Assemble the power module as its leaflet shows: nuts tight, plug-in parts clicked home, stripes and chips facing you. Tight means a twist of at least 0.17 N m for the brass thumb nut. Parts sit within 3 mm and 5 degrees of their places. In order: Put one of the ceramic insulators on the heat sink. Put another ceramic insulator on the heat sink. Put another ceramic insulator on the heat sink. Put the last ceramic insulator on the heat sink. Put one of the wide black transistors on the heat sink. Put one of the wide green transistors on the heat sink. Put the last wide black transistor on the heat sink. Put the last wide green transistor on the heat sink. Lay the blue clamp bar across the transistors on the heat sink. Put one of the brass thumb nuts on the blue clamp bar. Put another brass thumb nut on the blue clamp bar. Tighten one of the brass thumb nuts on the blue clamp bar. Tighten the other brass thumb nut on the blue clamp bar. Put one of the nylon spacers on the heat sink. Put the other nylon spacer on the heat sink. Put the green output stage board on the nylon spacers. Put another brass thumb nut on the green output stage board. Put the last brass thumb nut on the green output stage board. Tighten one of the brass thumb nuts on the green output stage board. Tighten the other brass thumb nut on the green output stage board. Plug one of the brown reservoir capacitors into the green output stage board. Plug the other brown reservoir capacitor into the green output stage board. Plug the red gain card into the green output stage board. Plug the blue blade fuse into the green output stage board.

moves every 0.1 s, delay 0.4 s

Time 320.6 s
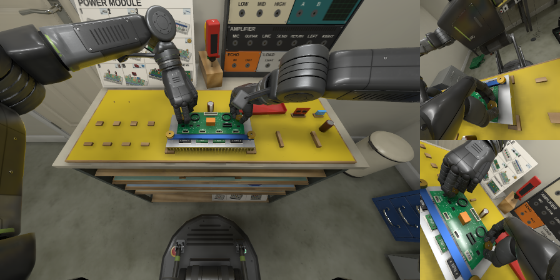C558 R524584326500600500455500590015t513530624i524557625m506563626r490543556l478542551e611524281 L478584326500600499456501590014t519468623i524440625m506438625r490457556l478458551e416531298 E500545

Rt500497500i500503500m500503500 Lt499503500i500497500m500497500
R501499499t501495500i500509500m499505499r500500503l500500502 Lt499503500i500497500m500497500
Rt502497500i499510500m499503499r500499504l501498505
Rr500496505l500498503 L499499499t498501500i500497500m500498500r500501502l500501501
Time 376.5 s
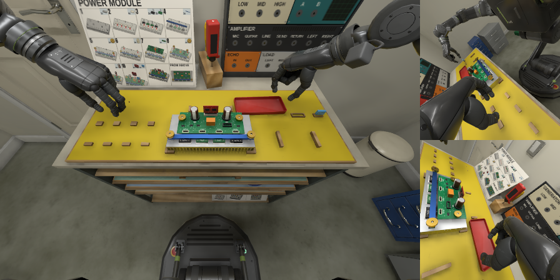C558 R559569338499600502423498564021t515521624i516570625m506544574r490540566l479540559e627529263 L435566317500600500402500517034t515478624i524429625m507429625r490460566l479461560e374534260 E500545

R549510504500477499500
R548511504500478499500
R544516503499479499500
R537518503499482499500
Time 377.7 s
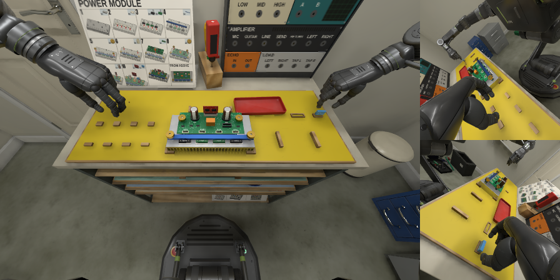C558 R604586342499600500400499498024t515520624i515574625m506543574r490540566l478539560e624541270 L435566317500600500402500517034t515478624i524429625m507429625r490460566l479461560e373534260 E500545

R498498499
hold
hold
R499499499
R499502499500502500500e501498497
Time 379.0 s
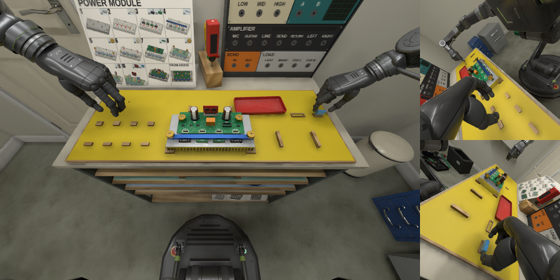C558 R603591342499600500400499502024t515520624i515574625m506543574r490540566l478539560e625541269 L435566317500600500402500517034t515478624i524429625m507429625r490460566l479461560e373533260 E500545

Rt500503500i500498500
R500499499t500505500i500496500
Ri500496500
Rt500504500i500496500
Rt500503500i500496500
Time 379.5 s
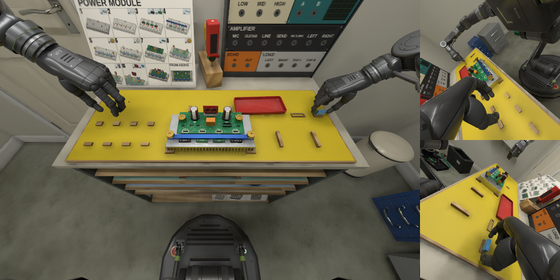C558 R603592342499600500400499502024t515520624i515574625m506543574r490540566l478540560e626542269 L435566317500600500402500517034t515478624i524429625m507429625r490460566l479461560e373533260 E500545

Rt500503500i500496500
Rt500503500i500496500
Rt500504500i499500500
Rt500506499i501493499m500500499r500500499l501500499
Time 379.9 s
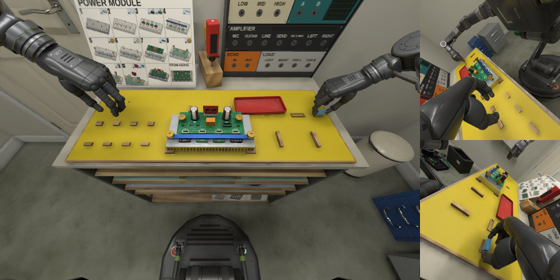C558 R603593342499600500400499502017t515525624i515570625m506543574r490540566l478539560e626542269 L435566317500600500402500517034t515478624i524429625m507429625r490460566l479461560e373533260 E500545

Rt501514496i502485496m500500497r500500497l501500497
R500498499t501520494i503478493
R500495499t502519494i503480493m500500497r500500497l501500497
R500490499t502520494i503478493m500500497r500500497l501500498
R499484499t502521493i503479493m500500497l500500498
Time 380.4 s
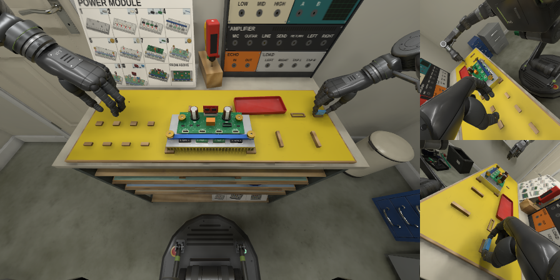C558 R603593342499600500400499502013t515527624i515568626m506543574r490540566l478539560e626542269 L435566317500600500402500517034t515478624i524429625m507429625r490460566l479461560e373533260 E500545

R498477499m500500497r500500497l500500498
R494464498
R487455496m500500497r500501497l500501498e498483498
R473457492500500499500e499483496
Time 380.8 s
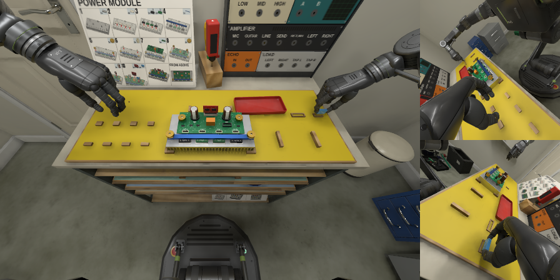C558 R603591342499600500400499502012t515528624i515566625m506543570r490540562l479540556e626542269 L435566317500600500402500517034t515478624i524429625m507429625r490460566l479461560e373533260 E500545

R460466489m500500497r500501497l500501498e500486495
R451479487e500491497
R446492486e499495501
R444497487500499501500m500501499r500501499l500501499e498497502
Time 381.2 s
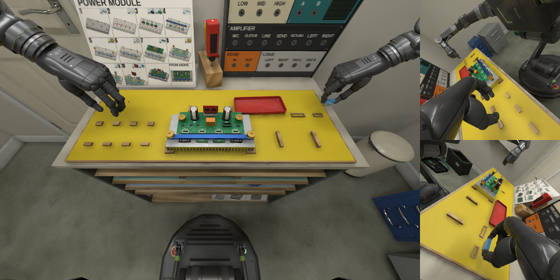C558 R600577341499600500400499502011t515528624i515566625m506543567r490540559l479540554e625537268 L435565317500600500402500517034t515478624i524429625m507429625r490460566l479461560e373533260 E500545

R445499487e496497505
R445499486e494497508
R444499485m500501499r499501499e491493511
R445499485
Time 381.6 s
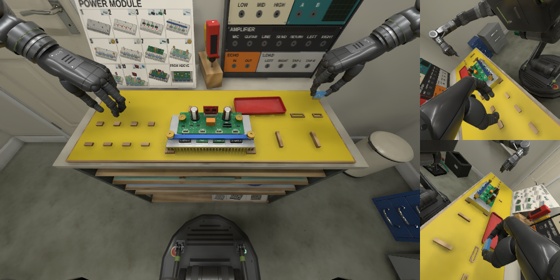C558 R581568337501600500400501502011t515528624i515566625m506543564r490541557l478541552e625533267 L435566317500600500402500517034t515478624i524429625m507429625r490460566l479461560e374533260 E500545

R444499486
R445500486500499501500e484491518
R445500486e480489519
R446502486e477490521
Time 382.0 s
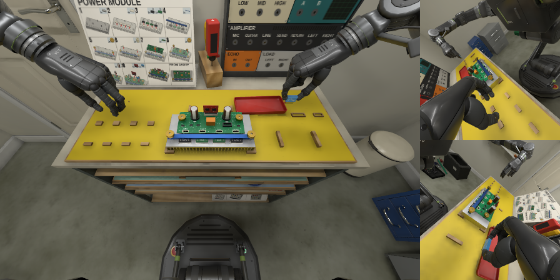C558 R558568331500600500400500501012t515528624i515566625m506544563r490542556l478542551e623531270 L435565317500600500402500517034t515478624i524429625m507429625r490460566l479461560e374533260 E500545

R448506486e476492521
R458515489e479497518
R470523492
R485523495
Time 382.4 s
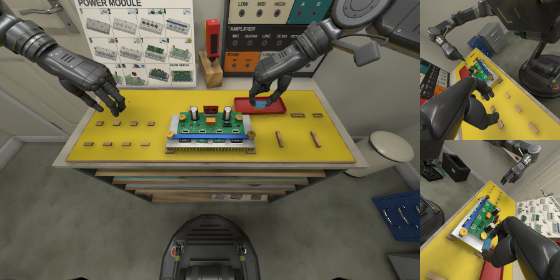C558 R534568325500600500400500500012t515528624i515566625m506545562r490542556l478542551e616527277 L435566317500600500402500517034t515478624i524429625m507429625r490460566l479461560e374533260 E500545

R496516497
R501507499
hold
hold
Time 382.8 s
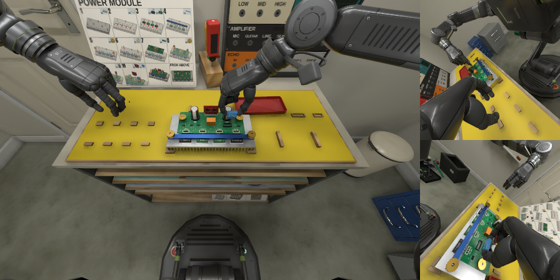C558 R516574321500600500400500501012t515528624i515566625m506545562r490543556l478542551e607525285 L435566317500600500402500517034t515478624i524429625m507429625r490460566l479461560e374533260 E500545

hold
hold
hold
R502500499
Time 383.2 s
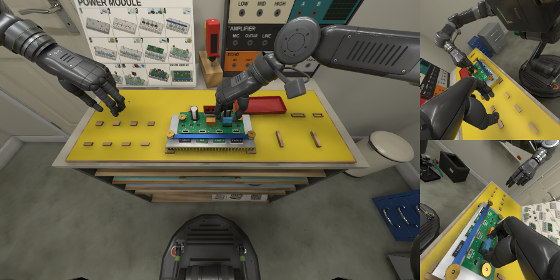C558 R515579320500600500400500500012t515528624i515566625m506545562r490543556l478542551e607527286 L435566317500600500402500517034t515478624i524429625m507429625r490460566l479461560e374533260 E500545

hold
R502499499
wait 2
R501499499500499501500t502525491i505475491m500500501r500501500
Rt504538483i508463482r500500501
R501500499500499501500t505542479i508459478
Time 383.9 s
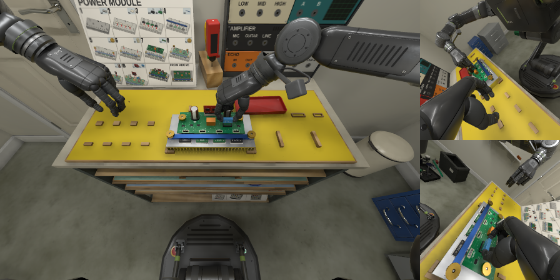C558 R515579321500600500400500501012t515528624i515566625m506545562r490543556l478542551e607527286 L435566317500600500402500517034t515478624i524429625m507429625r490460566l479461560e374533260 E500545

R501500499i506458477
R501501499t506542478r500501499
R501502499
R501503499
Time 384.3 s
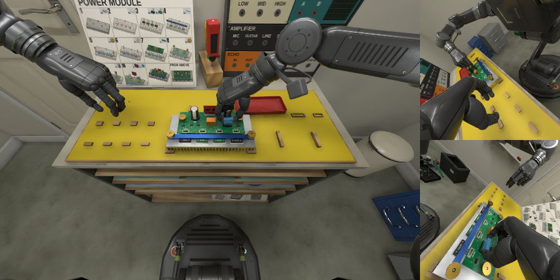C558 R515579320499600500400499500012t514529624i517566625m506545563r490543556l478542551e608528286 L435566317500600500402500517034t515478624i524429625m507429625r490460566l479461560e374533260 E500545

R500504499
R500505499
R500507499
R500508499500500500500
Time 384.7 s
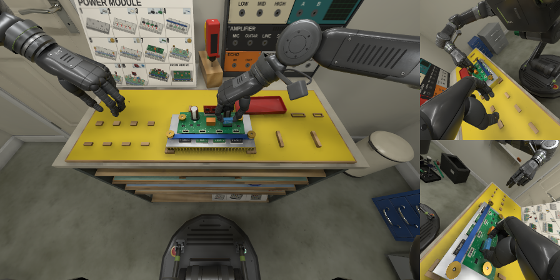C558 R515580321498600500400498499011t514530624i516567625m506545563r490543556l478542551e608528286 L435566317500600500402500517034t515478624i524429625m507429625r490460566l479461560e374533260 E500545

R500509499
Rt507540480m500500499
hold
hold
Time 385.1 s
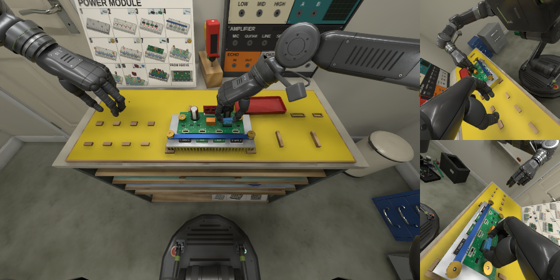C558 R515581321498600500400498499011t514530623i515567625m506545563r490543556l478542551e608529286 L435566317500600500402500517034t515478624i524429625m507429625r490460566l479461560e374533260 E500545

hold
R500502498
R500500498
R500499498
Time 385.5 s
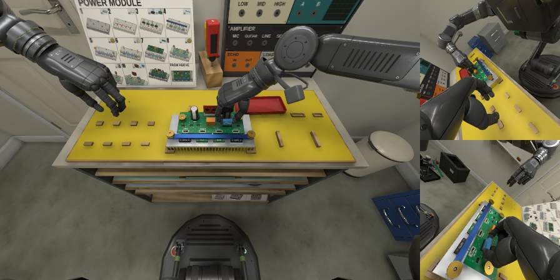C558 R515582321498600500400498500011t515530623i515567625m506545563r490543556l478542551e608529286 L435566317500600500402500517034t515478624i524429625m507429625r490460566l479461560e374533260 E500545

R500497498
hold
hold
hold
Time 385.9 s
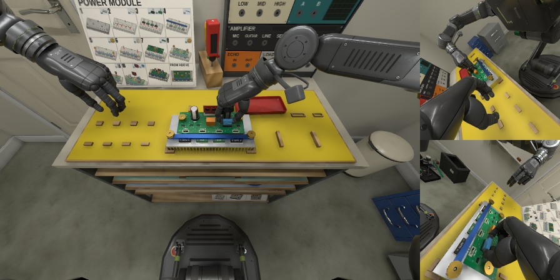C558 R515581321498600500400498499011t515530623i515567625m506545562r490543556l478542551e608529286 L435566317500600500402500517034t515478624i524429625m507429625r490460566l479461560e374533260 E500545

Rt503522493i504476492
Rt500499500i500499500
Ri500501500
Rt500499500i499502500
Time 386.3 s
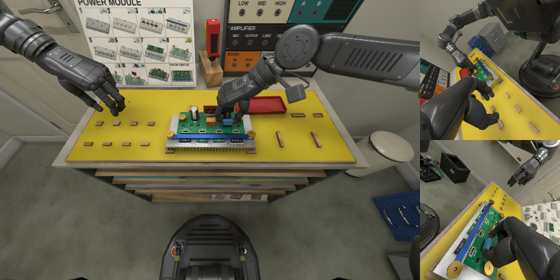C558 R515581320498600500400498499011t515530624i515567625m506545562r490543556l478542551e608529286 L435566317500600500402500517034t515478624i524429625m507429625r490460566l479461560e374533260 E500545

Ri500502500
Rt500499500i500502500
Rt500493500i500505500m500499504r500498504l501498502
Rt500492500i499503500m500498507r500499503l500499502
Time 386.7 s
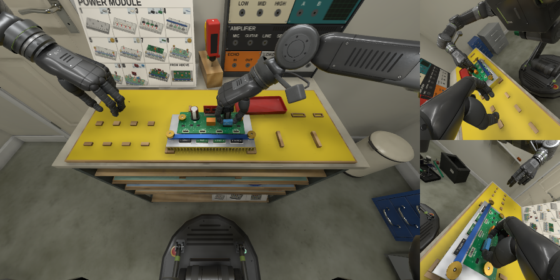C558 R515581320498600500400498499014t515527624i516569626m506545562r490543556l478542551e608529286 L435565317500600500402500517034t515478624i524429625m507429625r490460566l479461560e374533260 E500545

Rt500495500i499501500m500499509r500498507l501498506
Rt500499500r500500504l500500504
Rt500501500i500499500m500500505r500500504l500499502
Rm500500502r500500502l500500502
Rm500500502r500500502
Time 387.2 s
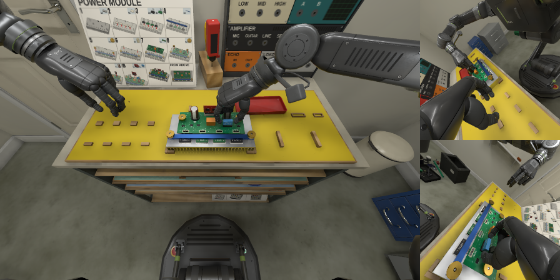C558 R515581320498600500400498499022t515522624i515573626m506544566r490542558l478541553e608529286 L435566317500600500402500517034t515478624i524429625m507429625r490460566l479461560e374533260 E500545

hold
Rr500500501l501500502
Rr500499501
R501500499
